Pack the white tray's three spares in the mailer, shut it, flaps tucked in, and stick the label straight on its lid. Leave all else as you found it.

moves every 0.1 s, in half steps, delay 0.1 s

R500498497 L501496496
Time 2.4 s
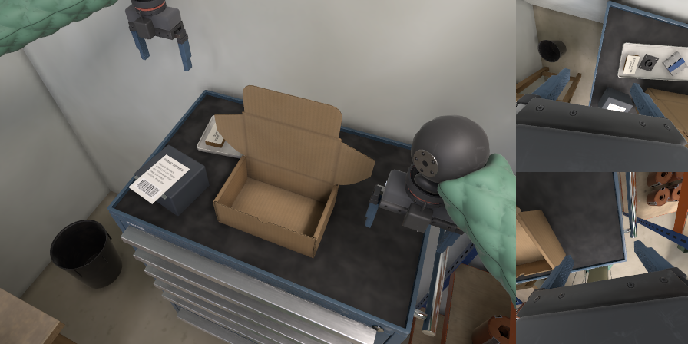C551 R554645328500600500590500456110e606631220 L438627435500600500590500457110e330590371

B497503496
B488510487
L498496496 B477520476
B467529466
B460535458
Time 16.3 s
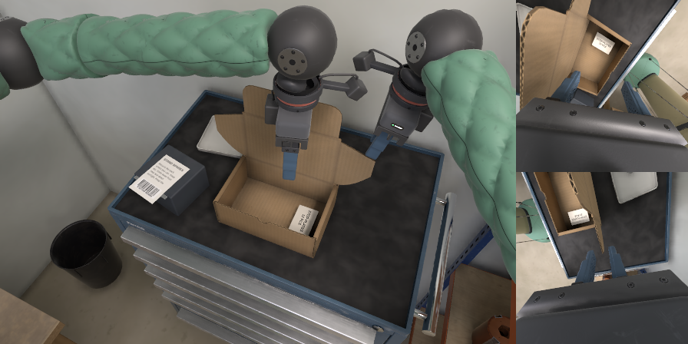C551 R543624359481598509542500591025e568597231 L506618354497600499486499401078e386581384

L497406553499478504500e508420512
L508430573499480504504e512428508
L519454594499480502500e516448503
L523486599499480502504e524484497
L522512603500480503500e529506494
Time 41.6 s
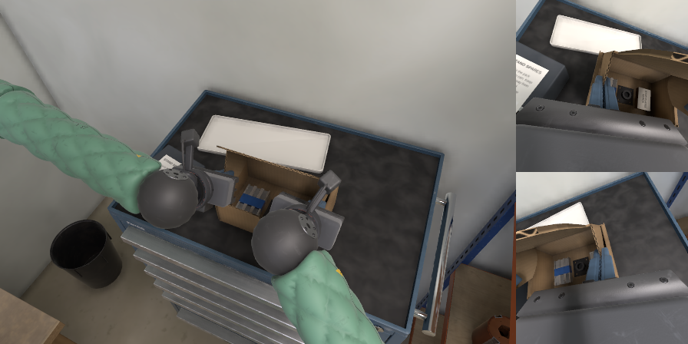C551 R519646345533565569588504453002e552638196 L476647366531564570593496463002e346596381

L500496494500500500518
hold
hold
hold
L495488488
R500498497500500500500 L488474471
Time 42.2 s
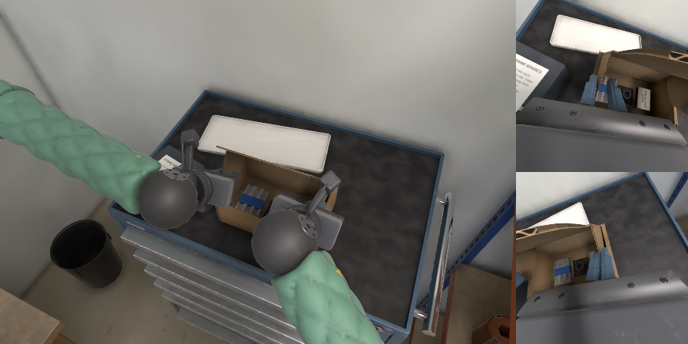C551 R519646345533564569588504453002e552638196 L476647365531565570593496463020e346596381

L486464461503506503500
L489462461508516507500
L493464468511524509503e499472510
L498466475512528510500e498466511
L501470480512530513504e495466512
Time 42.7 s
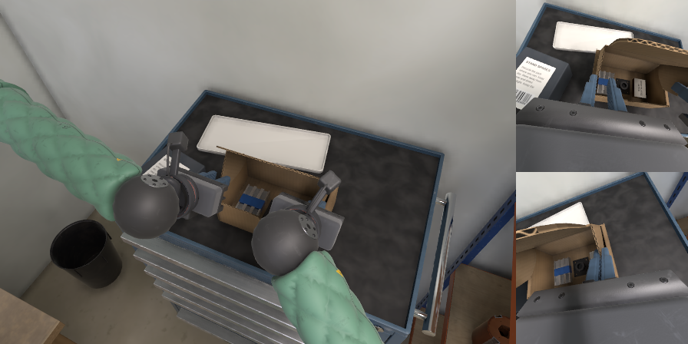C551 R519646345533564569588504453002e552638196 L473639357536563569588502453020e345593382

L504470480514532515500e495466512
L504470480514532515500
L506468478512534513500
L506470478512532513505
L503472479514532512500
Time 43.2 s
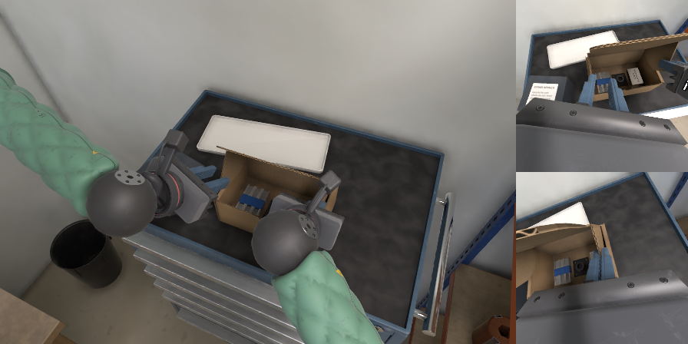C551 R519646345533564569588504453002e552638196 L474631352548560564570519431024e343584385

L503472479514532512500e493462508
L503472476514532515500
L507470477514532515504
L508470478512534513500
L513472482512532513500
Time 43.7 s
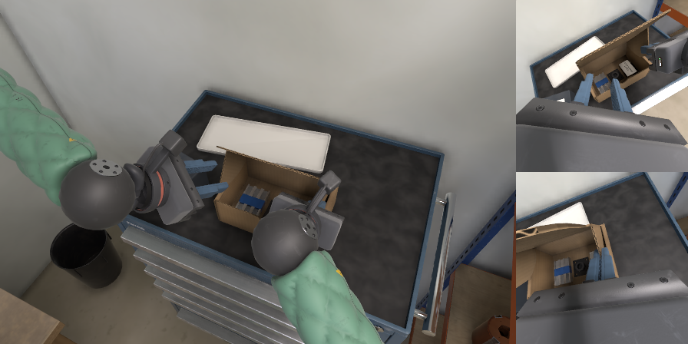C551 R519646345533564569588504453002e552638196 L475624347559559556543536417033e341574387

L518474489512532513500e502458507
L522474496512532513503e505454507
L523474501514532512500e502458504
L521478503515534513500e499458504
L520482507514534515500
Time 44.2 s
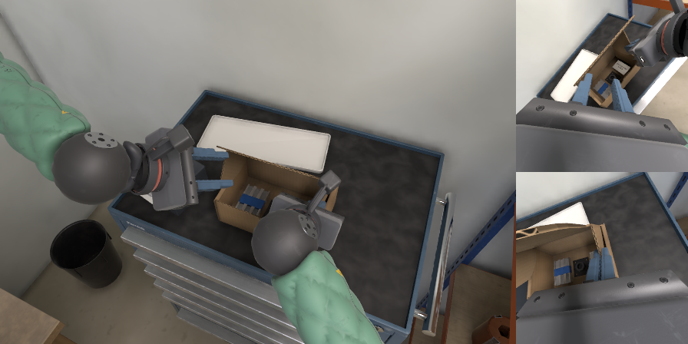C551 R519646345533564569588504453002e552638196 L480617345567561544511550414036e339563388

L522484511512532513500
L524488513512532513500
L525494511512532513500
L523502510512532513500
L528516508509524511500e530474505
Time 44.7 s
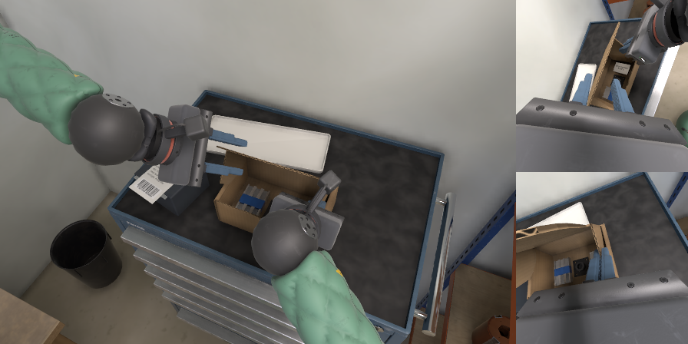C551 R519646345533564569588504453002e552638196 L486615349570565530478559423036e339552389

L538528512506512505500
L542534510
L535534509
L522520506
hold
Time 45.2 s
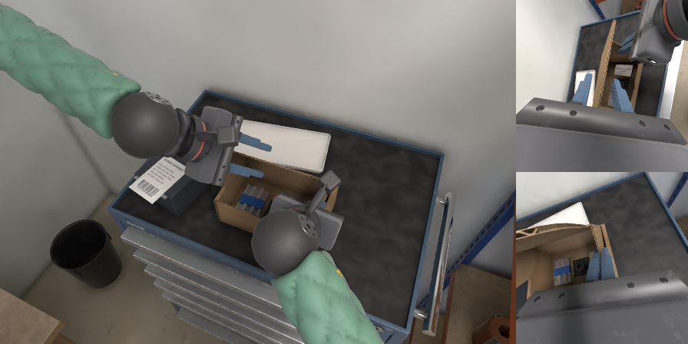C551 R519646345533565569588504453002e552638196 L495622353570567525467562429036e347552390

L501498496
hold
L500496497500500500464
hold
L501498496
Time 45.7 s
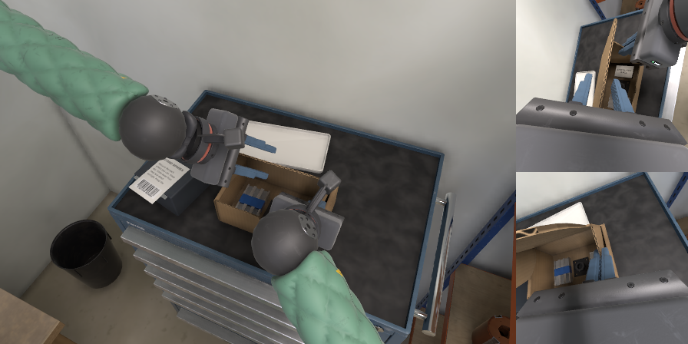C551 R519646345533565569588504453002e552638196 L496623353570567525467562428036e348553390

hold
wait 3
L500496497
hold
hold
R501498496500500500518
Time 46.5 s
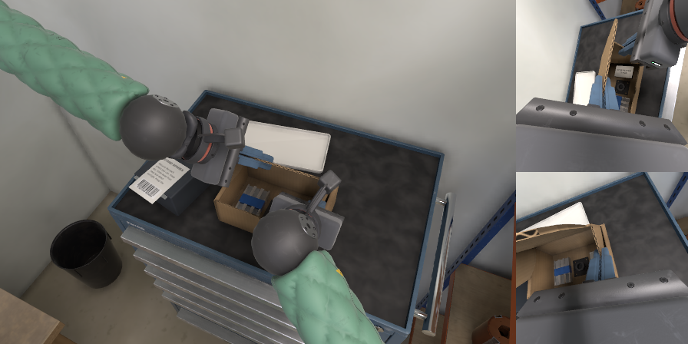C551 R519646345533565569588504453002e553638196 L496623353570567525467561428002e348553390

hold
hold
hold
R495488488
R487472470
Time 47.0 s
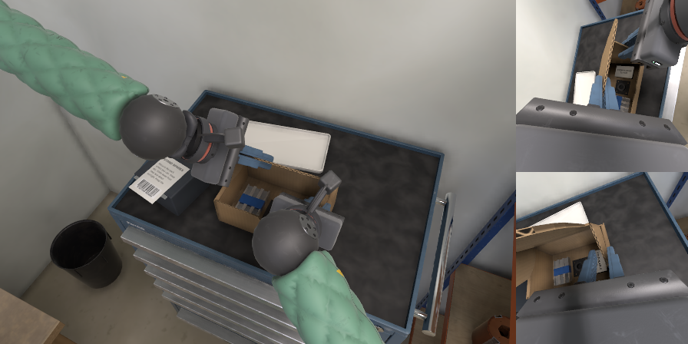C551 R519646345533565569588504453020e553638195 L496623353570567525467562428002e348553390

R492458461495500503500
R507448464483498507500e529464509
R528448480474498512500e538448530
R551452499468498515500
R557462520464498517500 L498500496508500497500
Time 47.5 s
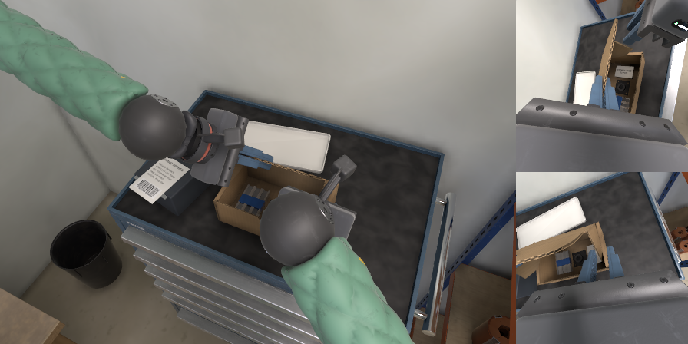C551 R522635338528575560589503454020e558631196 L496623353570567525467562429002e348553390

R548470539464498517500 L497502492521500491500
R528486553464498517506 L496504489530500487500
R507504562466498515500 L496506489534500485500e515544497
R490518563466498515519 L497506492536500483500e517544496
R480528560466498515500 L498506493536500483500
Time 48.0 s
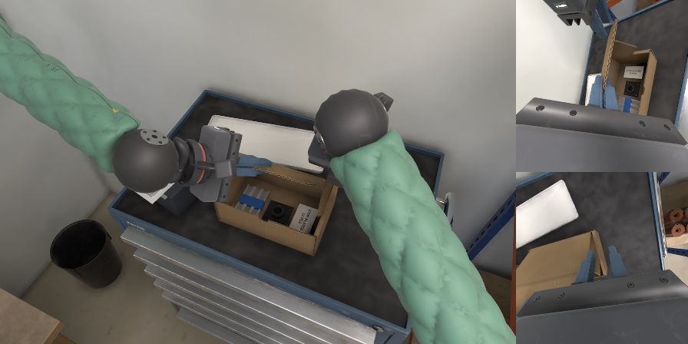C551 R530633352514594532589502455036e560620217 L496625352576552539474579444002e348560390

R473536559466498515518 L499506492537500482500
R471542554467498517500 L499506492537500482500
R471542552467498517518e457470598 L500506494536500483500e517544493
R471540552466496515500e463450603 L500506494536500483500
R470538550467496514518e458442606 L500506494536500483500
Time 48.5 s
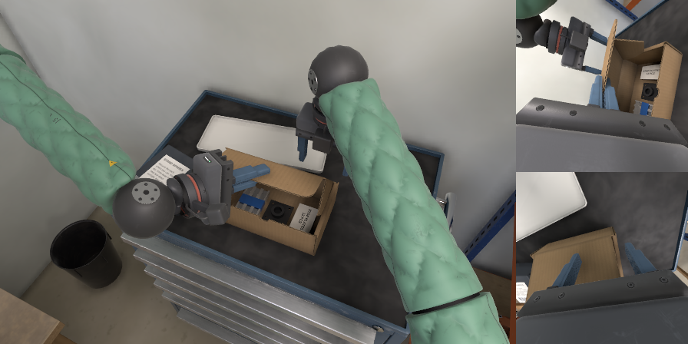C551 R523644368499600499590501456080e550616244 L495627351582525552488595473002e351572388

R468540549468498515500e451440606 L500508494536500483500
R472544542468498515500e441446602 L500506497536500483500
R478556529466498515500e422468596 L500508497536500483500
R483548507475500510500e435488568 L501508498536500483500
R486526488490500505500e472494529 L503506497536500483500
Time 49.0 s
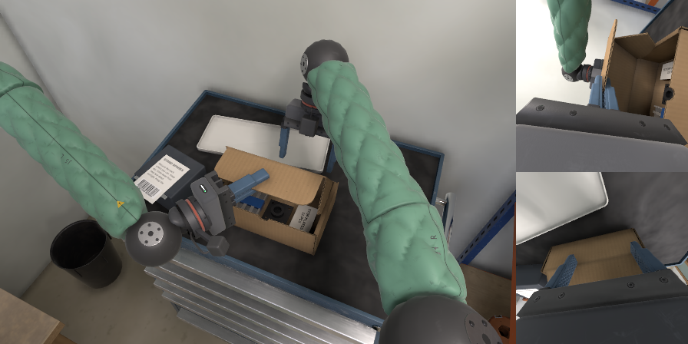C551 R516658379485593468591500458098e537603268 L495630351583496555502600505002e354582386

R493508478499500502503e498492506 L503506497534500485500
R496502478e500492503 L503504497532500485500
R495500485e493494508 L504504498530500487500
R497498492e488494514 L503504500526500488500
L499502502518500492500
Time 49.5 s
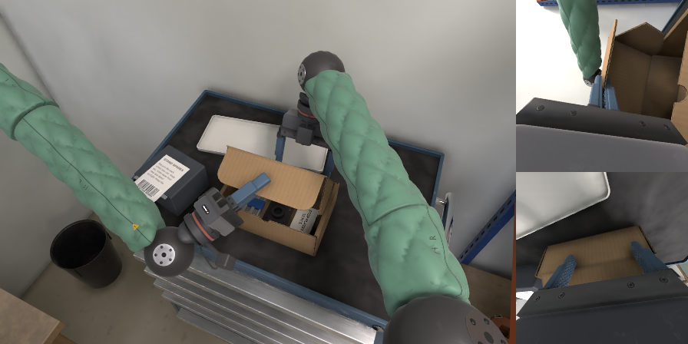C551 R514661376484593466591500458101e538602268 L496632351581469549515593533002e358588385

hold
hold
hold
hold
L501498496
hold
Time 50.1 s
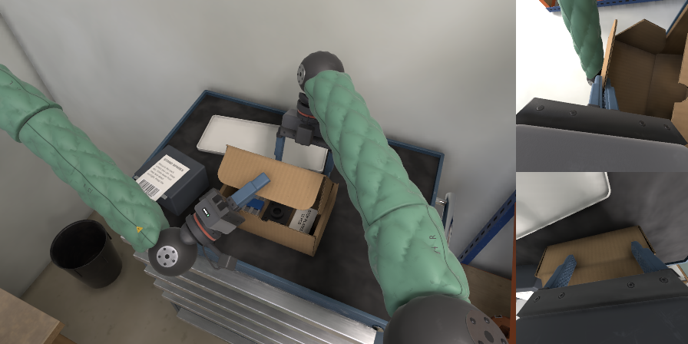C551 R514661376484593466591500458101e538602268 L496632352580465548517591538002e359589384

L504500495
hold
hold
hold
L503510500490498505518
L503522500478498510529e501504498
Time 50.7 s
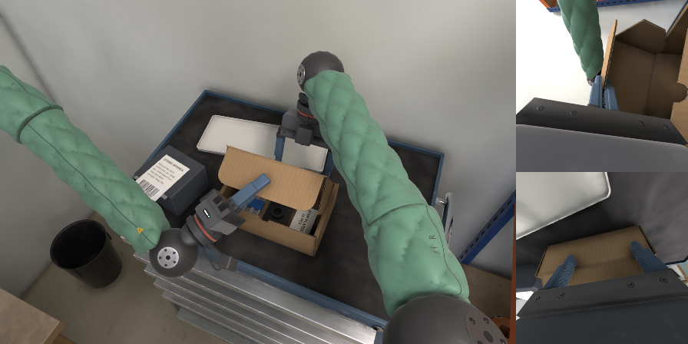C551 R514661376484593466591500458101e538602268 L496633352580464548518591538002e360590384

L502530501468498515500e499496502
L504524501464500517525
L501516498463500518500
L500516494463500518505
L497514492464500517500e490484505
